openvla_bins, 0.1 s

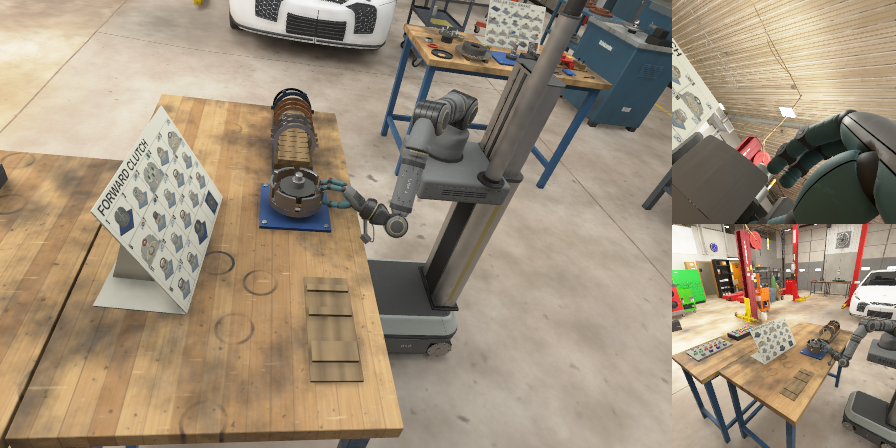R -34 -81 1214, -93 -4 37, -19 -80 -57, 34, tips 11 13 105, 20 60 105, 5 60 105. Base. Camera 1660, 17 -76 -63

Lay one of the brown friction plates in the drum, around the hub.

134 124 122 123 135 124 113 129 131 128 128 128 128 128 128 128 128 128 128
